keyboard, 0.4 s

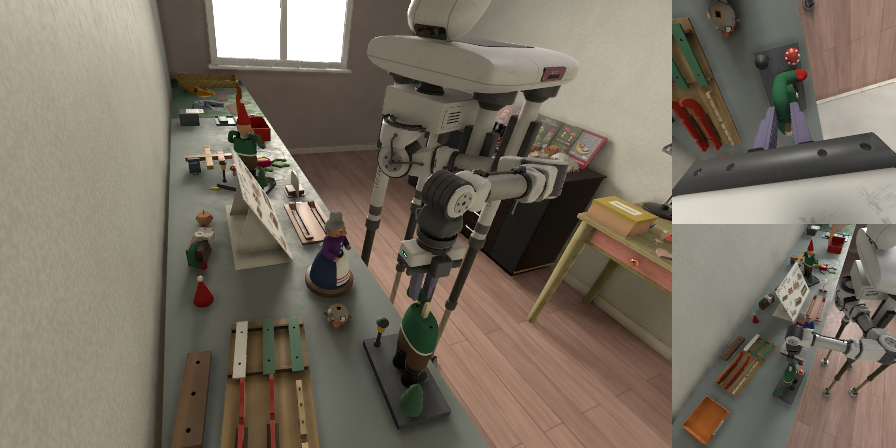R 215 467 483, 3 100 -1, 96 -3 29, 18. Base. Camera 716, 5 55 83, 100 -9 0

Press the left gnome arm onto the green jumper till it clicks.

> f9 x10
